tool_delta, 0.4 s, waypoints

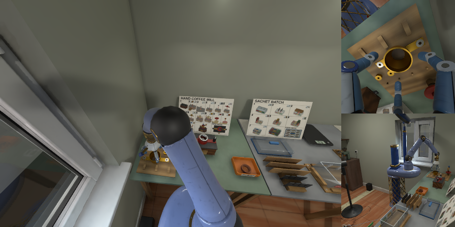R -104 695 390, 1 100 0, -41 1 91, 97, tips 0 -57 147, 49 29 146, -49 28 147. Base. Head 0 42. Camera 783, 0 67 74, 100 0 0

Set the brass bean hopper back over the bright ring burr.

R501501519500500499489t500506500i495497500m504498500 B500500500 E500499
